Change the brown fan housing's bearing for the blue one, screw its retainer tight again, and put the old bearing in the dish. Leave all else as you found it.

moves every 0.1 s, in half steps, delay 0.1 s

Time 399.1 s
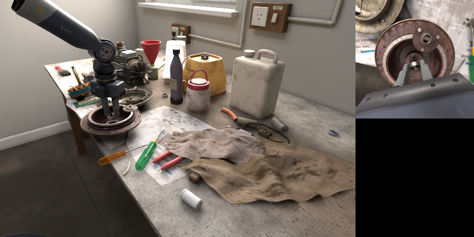C529 R442597435500600500593500463030e393479395

R534436445500512500500
R552470421500518500500
R560492409500522500500
R561498407500522500500
R559502406498522499500
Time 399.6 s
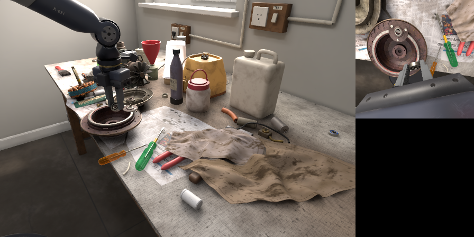C529 R454586417500600501586500450030e397475383

R560502404498522499500
R559502406500522500500
R559504406500524500500
R558502408498522499500
R557502407498522499500
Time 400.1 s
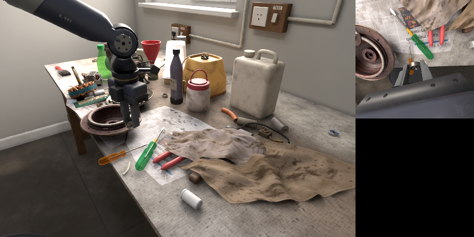C529 R471587391500600500574501432030e406480371

R558502408501522498500
R558506410500522500500
R553516414498520499500
R545530426498518499500
R531546448500512500500
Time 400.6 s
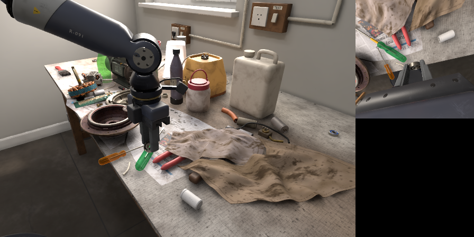C529 R486589369500600500560500420030e414487361

R514558474501506498500
R505564489
R502560496
R501554498
R498546499
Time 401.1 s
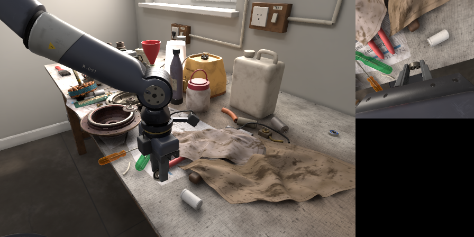C529 R491606361500600500555500416030e422499358

R498534499
R497518501
R497512501
R498510499500500500518
R498510499
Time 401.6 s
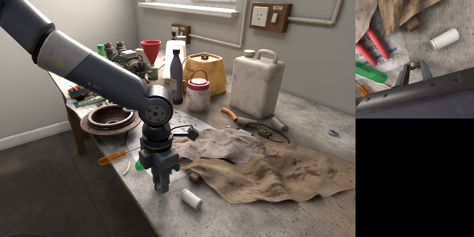C529 R491613361500600500555500417031e424503358

hold
hold
hold
hold
R498494499
R498480499e500482500
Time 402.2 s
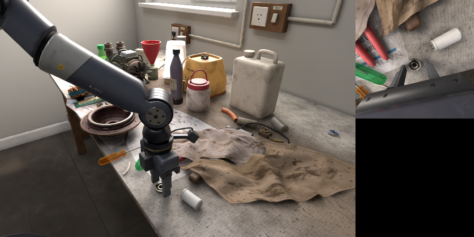C529 R491614361500600500555500417048e424503358

R497464501e500466500
R500450500e499456502
R498450499e497456501
R498456499e500458500
R497460501e502460501
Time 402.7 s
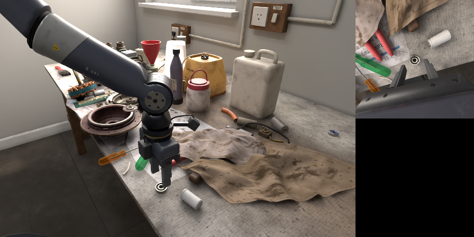C529 R491604361500600500555500417048e423494358

R498466499e504464502
R498480499e504478502
hold
hold
hold
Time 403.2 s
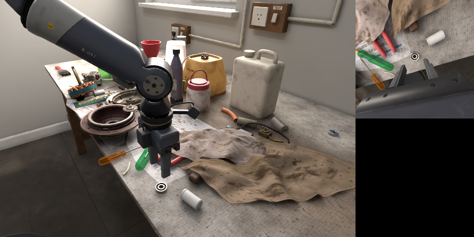C529 R491598361500600500555500417048e424487358

hold
R519490507504504491500
R542482513509510480505
R562474518514512469500
R577468525518514462500
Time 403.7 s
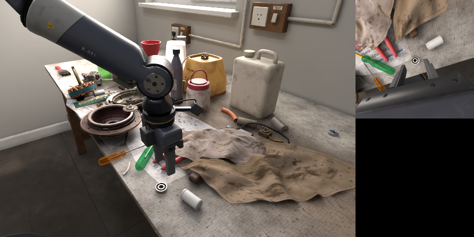C529 R495596363507600503552499415051e424487358

R587462527520518457500
R588460528521518455500
R581462525519516458500
R570468520517514464500
R554474516514512471503
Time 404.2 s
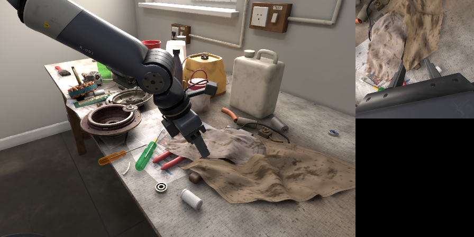C529 R518587370544588517538498408053e423486357

R539480511510508478500
R519488507
R504494502502502496497
hold
R498498499
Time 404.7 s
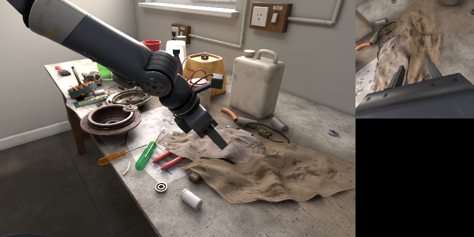C529 R527583373559579519531500405053e424487358

hold
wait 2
R498498499500500500503 B502500500
B507502498
R497498501500500500497 B514504497
R499500502 B521506495
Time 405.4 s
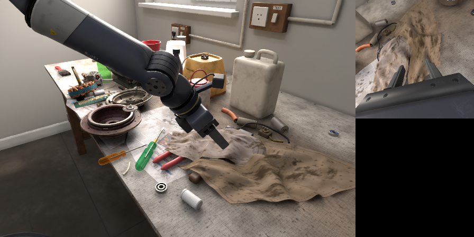C529 R529583374559578519531500405053e426487360

B529507493
B536509492
B542511491
B547512489
B553513487
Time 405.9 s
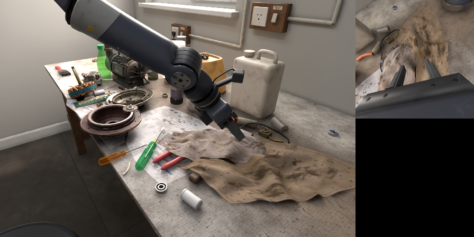C529 R542583382559578517528500404052e437488369

B557515487
B561516486
B564516485
B567517485
B568517484
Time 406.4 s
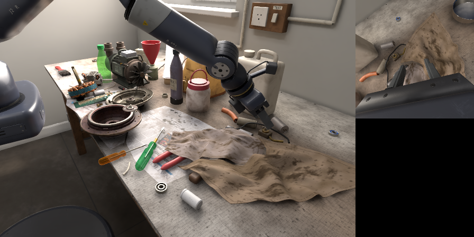C529 R566583396560578514523500403052e459488388

B568517484
B569518484
B568517484
B567517485
R498498499 B564516486
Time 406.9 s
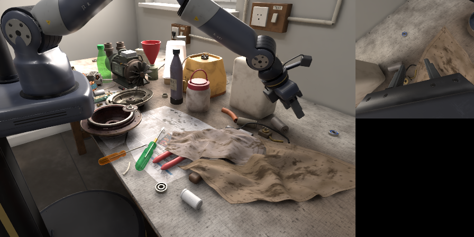C529 R597584412561579510517500401052e493488413

B559515486
B555514487
B551513488
B545511490
B539510491
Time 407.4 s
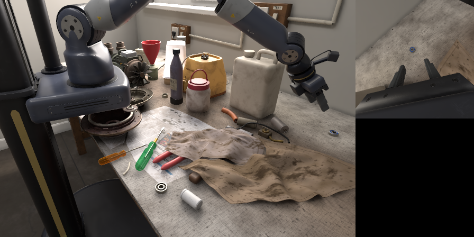C529 R618583421561579507512500401052e512487426

B533509492
B526507494
B518505496
B511503497
hold
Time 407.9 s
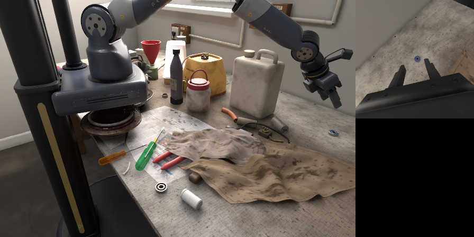C529 R630584426562579506510500400052e525487434

hold
hold
hold
R500502500
R506518499
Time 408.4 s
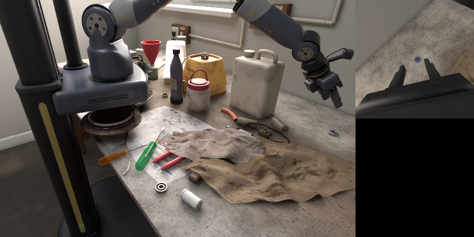C529 R630583426562579506510500400052e526487434

R512540501
R520558500
R523562499500500498500
R518554500
R515538499
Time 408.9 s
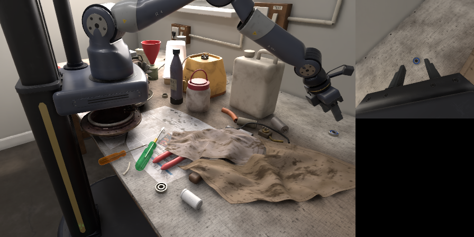C529 R636598426562578506510500400052e531502434

R506518499
R500504500
hold
hold
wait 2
R508516502500500500497
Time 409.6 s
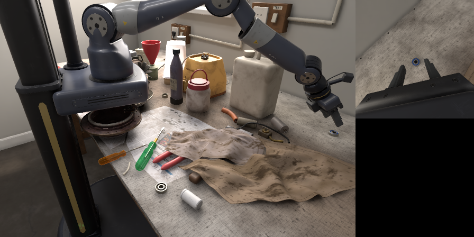C529 R637601426562578506510500400052e532506434

R520534502500500500496
R522542503500500500496
R520538502500500500496
R514530503
R506520501
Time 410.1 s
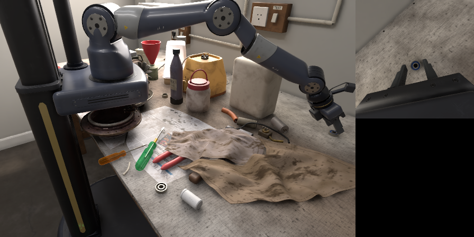C529 R642610427561579506510500400044e534518434

R502512500
R500510500
R500504500
R500500500
hold
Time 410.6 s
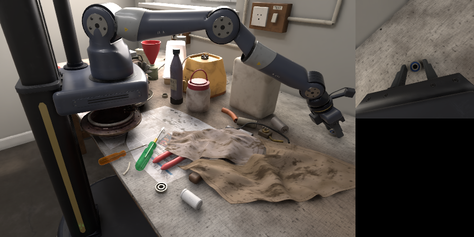C529 R643613427562578506510500400044e534524435

R498498500500500500496
hold
R498498500500500498496
hold
R498498500500500500496
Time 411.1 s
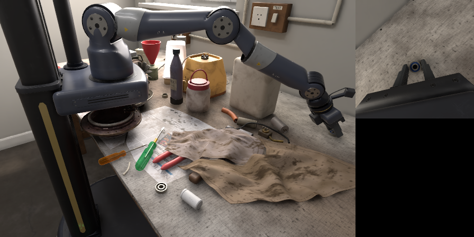C529 R643613427562578506510500400036e534524434

hold
R498498502500500500496
hold
R498498500500500500496
R498498500500500500505
hold
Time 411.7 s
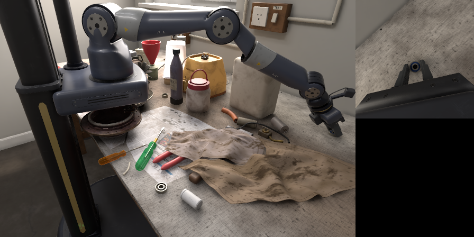C529 R643613427562578506510500400031e534524434

hold
R498484500
R496468499
R484448499
R472436498
R460422497
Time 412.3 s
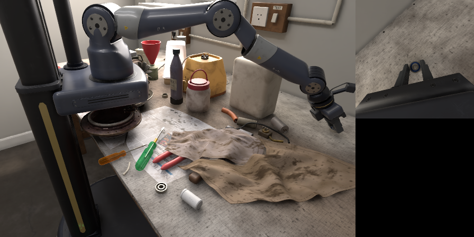C529 R641608427562578506510500400031e534517434

R449418497
R446420496
R448430495
R460448495
R472464498
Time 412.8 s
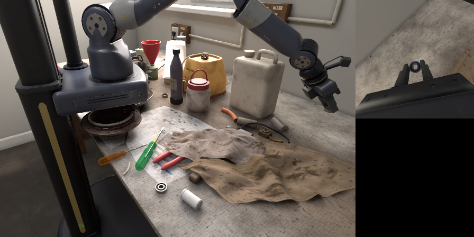C529 R628586425562578506509500400031e525486434

R484480499
hold
hold
hold
B498500500
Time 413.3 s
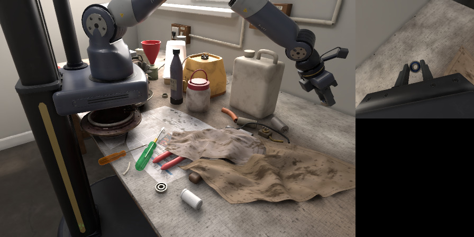C529 R625582425562578506510500400031e524483434

B493498502
B486496504
B479494505
B472492506
B465490508
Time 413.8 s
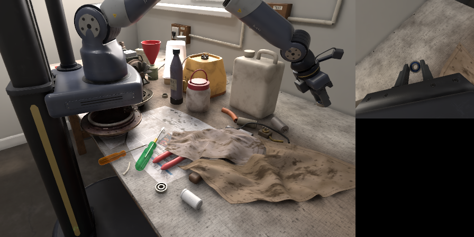C529 R618582422562578507511500401031e517483429

B458488510
B453487512
B447486513
B442484514
B439482515
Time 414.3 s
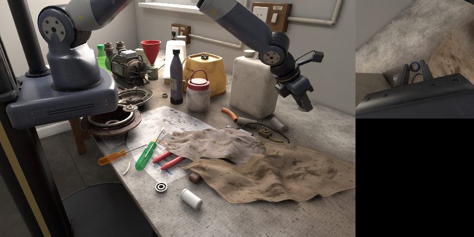C529 R600582415561578510515500401031e501483419

B437482515
B434481516
B433481516
B432481516
B432481517
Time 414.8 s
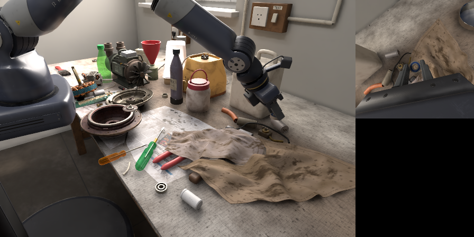C529 R570582400561578514522500402031e468483396

B433481517
B434481516
B438482515
B442483514
B446485513
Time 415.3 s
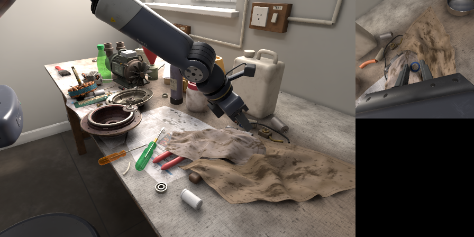C529 R544582385560578517527500404031e443483375

B450486512
B455488511
B462489509
B468491508
B475493506
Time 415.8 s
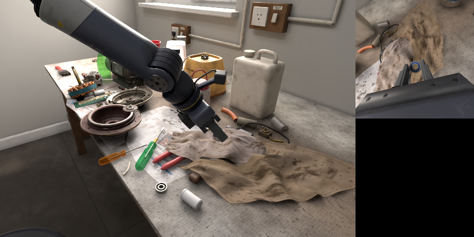C529 R527582374559578520531500405031e427483361

B482495504
B489497502
hold
hold
hold
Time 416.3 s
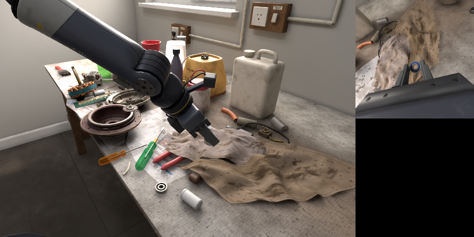C529 R523582372559578520532500405031e423483357

hold
hold
R479496512500494500500
R457496526500486500500
R436494536500480500500
R422494543500476500500
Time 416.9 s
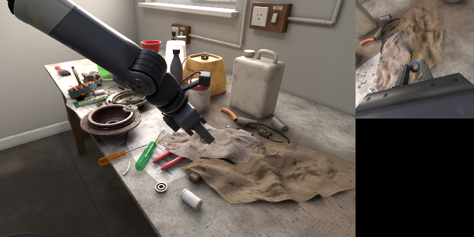C529 R517582375557578524538500408031e420478358

R412494549500472500500
R410496550500470500500
R407498551500470500500
R407500551500470500500
R407502551502470501500
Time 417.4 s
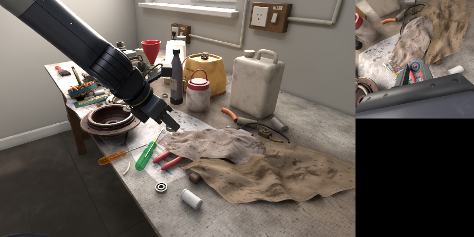C529 R494581389549578538561500421031e413467362

R407504551502470501500
R409506552500470500500
R409510552500470500500
R404514552500468500500
R408516549500470500500
